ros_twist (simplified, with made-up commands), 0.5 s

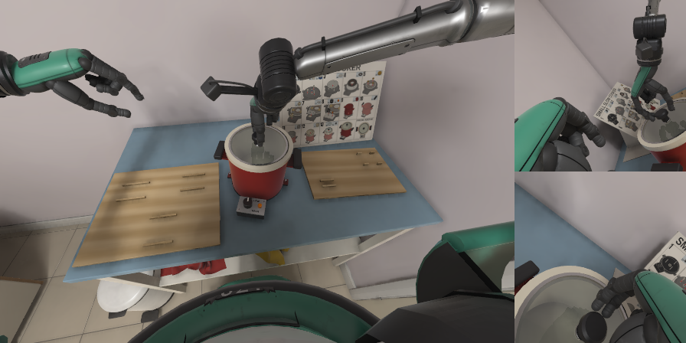R 460 -77 211, -1 -1 -100, 100 -6 -1, 42, tips 15 18 124, 24 75 126, 6 75 125, -10 40 62, -22 39 56. L 459 189 325, 21 -55 -81, -27 76 -59, 17, tips 15 -25 124, 15 -69 125, 7 -44 74, -10 -40 66, -22 -39 59. Base. Head -9 48. Camera 102 -12 513, 61 -10 -79, -16 -99 1

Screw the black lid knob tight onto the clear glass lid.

right_twist: {linear: {x: -0.001, y: -0.001, z: 0.000}, angular: {x: 0.01, y: -0.01, z: 0.40}}
right_gripper: {position: 0.043}
right_thumb: {thumb_x: 0.000, thumb_y: 0.000, thumb_z: 0.000}
right_index: {index_x: 0.000, index_y: 0.000, index_z: 0.000}
right_middle: {middle_x: 0.000, middle_y: 0.000, middle_z: 0.000}
right_ring: {ring_x: 0.000, ring_y: -0.001, ring_z: 0.007}
right_little: {little_x: 0.000, little_y: 0.000, little_z: 0.005}
left_twist: {linear: {x: 0.000, y: 0.000, z: 0.000}, angular: {x: 0.00, y: 0.00, z: 0.00}}
left_gripper: {position: 0.016}
left_thumb: {thumb_x: 0.000, thumb_y: 0.000, thumb_z: 0.000}
left_index: {index_x: 0.000, index_y: 0.000, index_z: 0.000}
left_middle: {middle_x: 0.000, middle_y: 0.000, middle_z: 0.000}
left_ring: {ring_x: 0.000, ring_y: 0.000, ring_z: 0.000}
left_little: {little_x: 0.000, little_y: 0.000, little_z: 0.000}
cmd_vel: {linear: {x: 0.000, y: 0.000}, angular: {z: 0.000}}
head: {pan: 0.00, tilt: 0.00}
